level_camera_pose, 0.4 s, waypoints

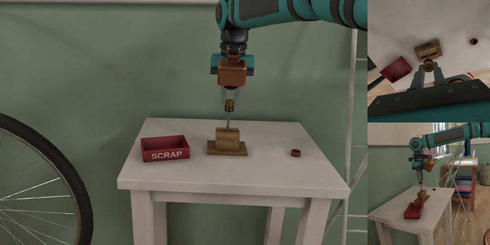R 129 259 800, 0 100 0, 99 0 -15, 22. Camera 1214, 0 38 93, 100 -1 0
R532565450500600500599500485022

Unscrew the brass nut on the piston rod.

R532565450500600500600500503034
